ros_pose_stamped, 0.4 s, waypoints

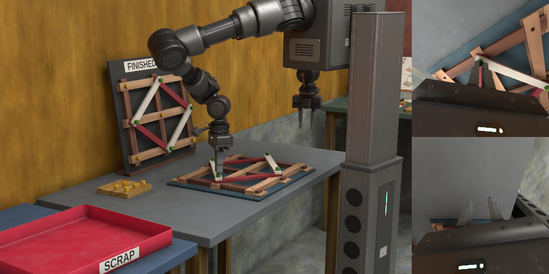R 300 -220 933, 0 0 -100, -91 -42 0, 33. L 254 350 874, 0 0 -100, 84 -54 0, 7. Base. Camera -1155 1900 1432, 67 -71 -21, -73 -69 0
right_pose: {position: {x: 0.3002, y: -0.2196, z: 0.9326}, orientation: {x: 0.843, y: -0.537, z: 0.000, w: 0.001}}
right_gripper: {position: 0.0333}
left_pose: {position: {x: 0.2535, y: 0.3503, z: 0.8745}, orientation: {x: -0.877, y: -0.480, z: -0.001, w: 0.001}}
left_gripper: {position: 0.0072}
base: {forward: 0.0000, left: 0.0000, turn_left: 0.000}

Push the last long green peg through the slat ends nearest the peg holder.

right_pose: {position: {x: 0.3002, y: -0.2196, z: 0.9325}, orientation: {x: 0.843, y: -0.537, z: 0.000, w: 0.000}}
left_pose: {position: {x: 0.2536, y: 0.3503, z: 0.8718}, orientation: {x: -0.877, y: -0.481, z: 0.000, w: 0.001}}
left_gripper: {position: 0.0000}
